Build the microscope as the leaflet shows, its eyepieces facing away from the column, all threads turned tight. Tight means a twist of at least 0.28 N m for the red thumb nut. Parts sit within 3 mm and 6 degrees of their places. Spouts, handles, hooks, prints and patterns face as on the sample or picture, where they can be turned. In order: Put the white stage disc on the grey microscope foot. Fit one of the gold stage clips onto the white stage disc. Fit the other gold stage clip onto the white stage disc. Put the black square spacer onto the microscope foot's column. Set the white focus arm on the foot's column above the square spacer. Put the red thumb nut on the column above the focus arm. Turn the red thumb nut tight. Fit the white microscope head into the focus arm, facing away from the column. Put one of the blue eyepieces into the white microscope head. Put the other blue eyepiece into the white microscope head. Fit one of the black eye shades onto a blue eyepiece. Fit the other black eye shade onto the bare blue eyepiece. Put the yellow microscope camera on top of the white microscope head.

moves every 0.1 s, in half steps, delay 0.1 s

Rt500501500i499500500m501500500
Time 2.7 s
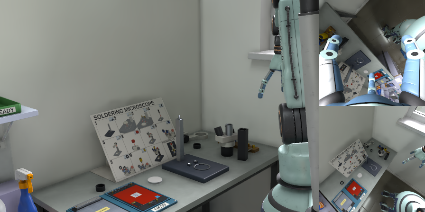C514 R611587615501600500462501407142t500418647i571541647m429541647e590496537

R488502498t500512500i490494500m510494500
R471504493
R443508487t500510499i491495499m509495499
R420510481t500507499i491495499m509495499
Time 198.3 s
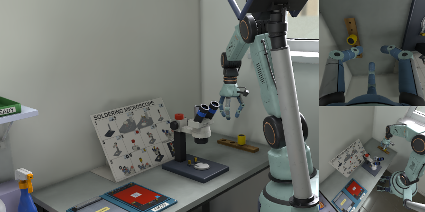C514 R579630692499600499401499484049t500468646i528516647m472516647e586528616

R571552563501504496500
R553552547
R534552530
R514540514503500499500
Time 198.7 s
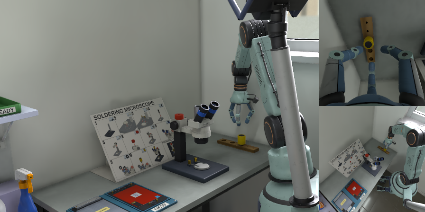C514 R591641703500600499401500486049t500468646i528516647m472516647e589533630

R505524504
R500512500
R500506500
hold
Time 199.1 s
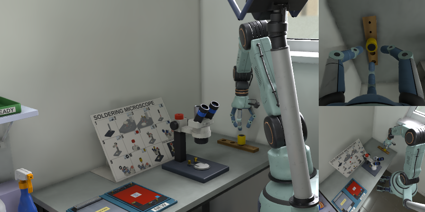C514 R592645703500600500401500486049t500468646i528516647m472516647e589535632

hold
R499520497
R499540497
R500552500
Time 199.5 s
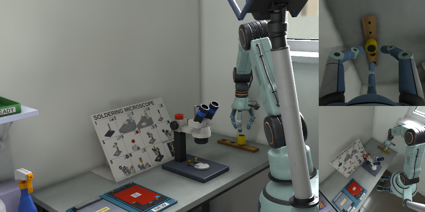C514 R592649703500600500401500486049t500468646i528516647m472516647e588536634

R500554500
R500544500
R500528500
R501514498
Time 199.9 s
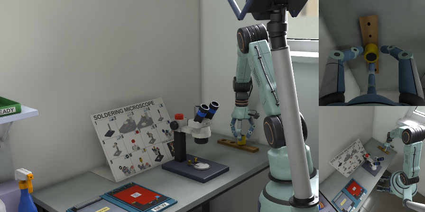C514 R592658703500600500401500486049t500468646i528516647m472516647e588539639

hold
hold
hold
Rt500504500i495498500m504498500
hold
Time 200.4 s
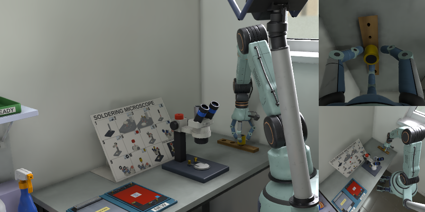C514 R592659703500600500401500486047t500469646i527516647m472516647e588539639

Rt500504500i495498500m504498500
Rt500504500i496497500m504498500
Rt500504500i496497500m504498500
Rt500504500i496497500m504498500
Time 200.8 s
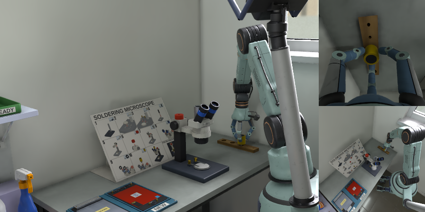C514 R592659703500600500401500486036t500474646i522512647m477513647e588539639

Rt500499500i495497500m500500499
Rt500503499i495498498m505497498
Rt500510496i488493494m513492494
Rt500514495i485492492m517490493
Rm516491493
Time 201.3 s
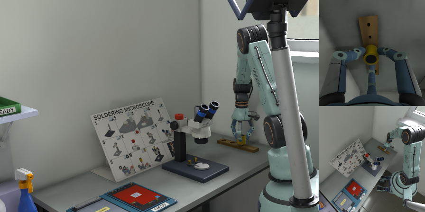C514 R592659703500600500401500486032t500475646i519511646m478512646e588539639

hold
hold
R499486502
R498472499
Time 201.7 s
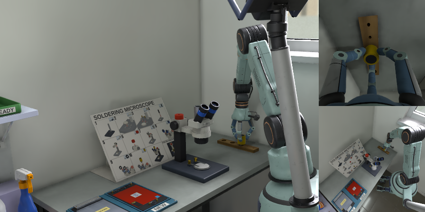C514 R592659703500600500401500486032t500475646i519511646m479513646e588539639

R490458488
R479448477t500513495i485491492m516490492
R467436462500498500500t500514494i483490491m518488491
R456428452t500516493i481489489m520487489
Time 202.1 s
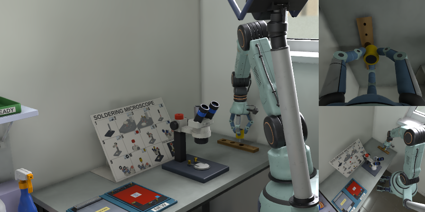C514 R588647698500600500401500485032t500475646i519511646m479513646e587533629

R453424444500496500500t500517493i480488489m521487489
R451424443
R451424443499498502500i481489489
R448424444499498502500
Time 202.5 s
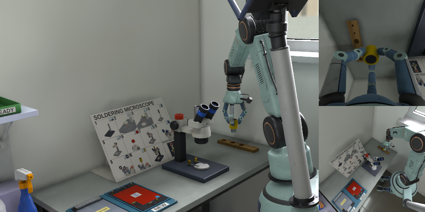C514 R577631686500600501401500483031t500475646i519511646m479512646e586526611

R449424442497496501500
R449426442
R448428440500496500500
R446430439
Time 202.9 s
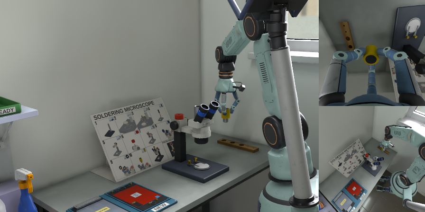C514 R568617675500600501402500481031t500475646i519511646m479512646e587523599

R446432439497498501500
R444434438497498501500
R443436436497496501500
R442436433
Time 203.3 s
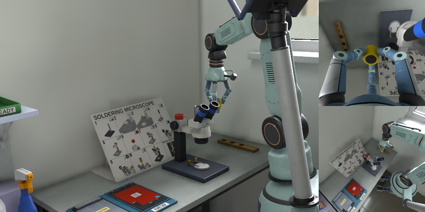C514 R556603662500600501402500479031t500475646i519511646m479512646e592521586

R441438435500496500500t500517492m520486489
R441440435
R441442435
R446448439497498501500
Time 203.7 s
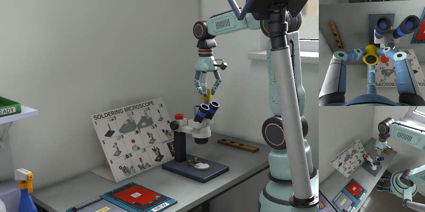C514 R544589647500600502403501477031t500476646i519511646m478512646e598520581

R456460452
R468476467499498502500
R483496483
R494506493
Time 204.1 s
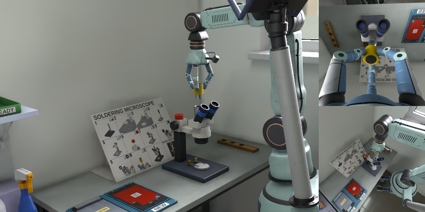C514 R535583638500600502403500476031t500476646i519511646m478512646e601520581

R498508499
R498506499
hold
R500500500
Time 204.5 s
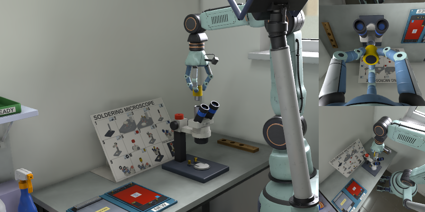C514 R535584638500600501403500476031t500476646i519511646m478512646e601520581

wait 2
R502512501
R502526501
R502528501
R503522499501500498500i482488490m520486489
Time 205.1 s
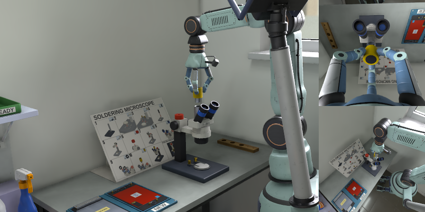C514 R535588638500600501403500476031t500476646i519511646m478512646e601520581

R501518498
R500518500
R500518500
R500516500
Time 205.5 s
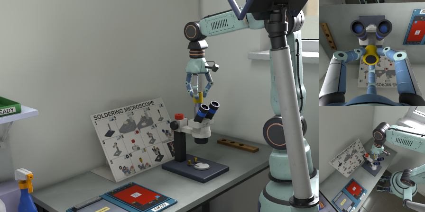C514 R535592638500600501403501476031t500475646i519511646m478512646e600520582

R500516500
R500516500
hold
hold
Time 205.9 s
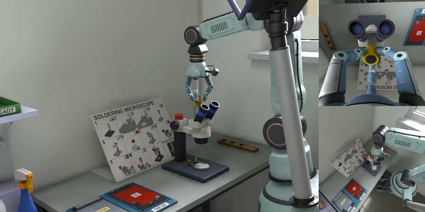C514 R535595638500600502403501476031t500476646i519511646m478512646e600520582

R500502500t500513495i486491493m515489493
Rt500504498i495497498m505496498
Rt500499500i501500500m499500500
Rt500497500i503502500m497502500
Rt500496500i504502500m496503500
Rt500484500i516509500m487508500
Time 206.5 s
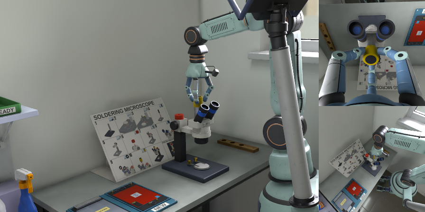C514 R535595638500600502403501476038t500472646i521512646m475514646e600520582

Rt500487500i514508500m489507500
Rt500492500i510506500
hold
hold
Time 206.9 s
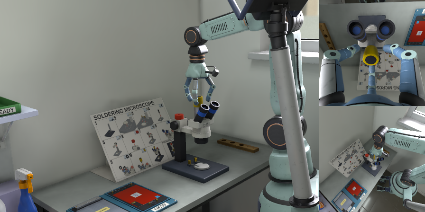C514 R535595638500600501403501476065t500460646i535520646m464521646e600520582

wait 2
R500498500m501500500
R500484500
R500464500
R500444500
R500430500
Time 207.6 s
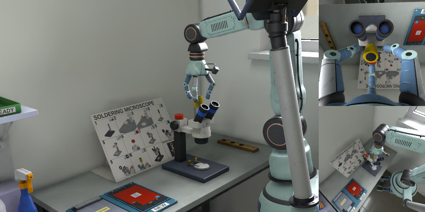C514 R535592638500600502403501476065t500460646i535520646m465521646e601520582

R499424502
R499428502
R500444500
R500458500
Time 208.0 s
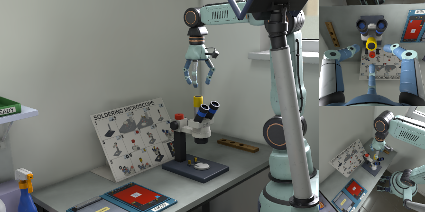C514 R535575638500600502403501476065t500460646i535520646m465521646e600520581

R499476502
R499486502
R500492500
hold
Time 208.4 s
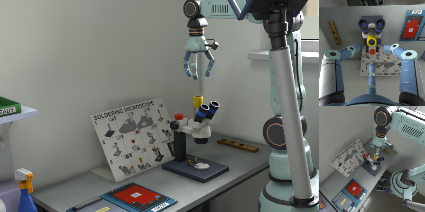C514 R535570638500600502403501476065t500460646i535520646m465521646e600520582

hold
R500500500
hold
hold
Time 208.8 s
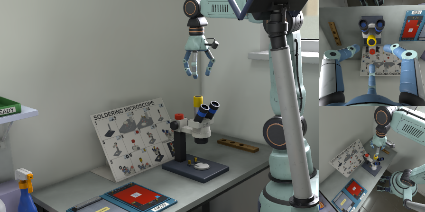C514 R535569638500600502403501476065t500460646i535520646m465521646e600520582

hold
hold
hold
hold
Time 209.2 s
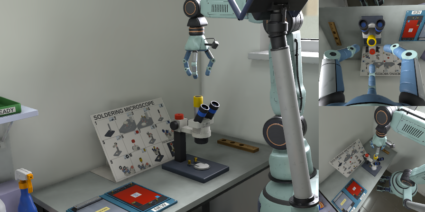C514 R535569638500600502403501476065t500460646i535520646m465521646e600520582

done
